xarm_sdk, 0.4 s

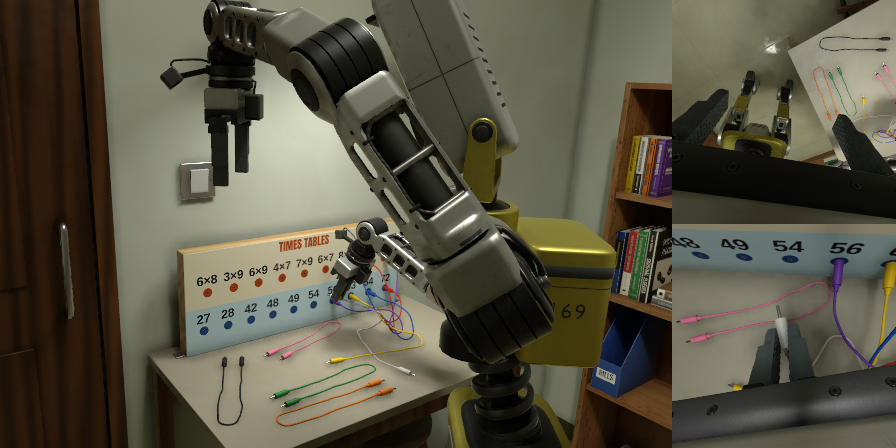R 274 -591 122, 38 -25 -89, -54 -84 0, 10. L 401 -43 523, 0 0 -100, 0 -100 0, 110. Base. Camera 176 805 668, 8 -97 -25, -100 -9 3
right.set_servo_cartesian([274.4, -591.1, 121.7, 179.9, -26.9, -32.8])
right.set_gripper_position(77)
left.set_servo_cartesian([401.2, -42.5, 522.9, -180.0, 0.0, 0.0])
left.set_gripper_position(850)
base.move(0.0, 0.0, 0.0)

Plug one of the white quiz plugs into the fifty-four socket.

right.set_servo_cartesian([304.9, -615.7, 77.5, 180.3, -28.2, -49.6])
right.set_gripper_position(0)
left.set_servo_cartesian([401.1, -42.3, 523.0, -180.0, 0.0, 0.0])
